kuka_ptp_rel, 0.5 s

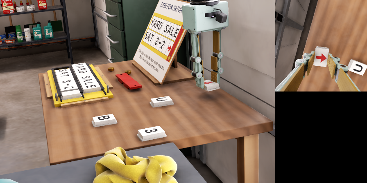R joints 7 69 43 0 67 74, 1099 -122 63, 0 0 -100, -99 -16 0, 43. Torso joints 69. Camera 587 -1341 456, 21 93 -30, 96 -25 -9

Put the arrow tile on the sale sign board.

PTP_REL {A1 -1.19, A2 -12.34, A3 27.46, A4 -0.05, A5 -15.36, A6 -18.69}
GRIP(33.8)
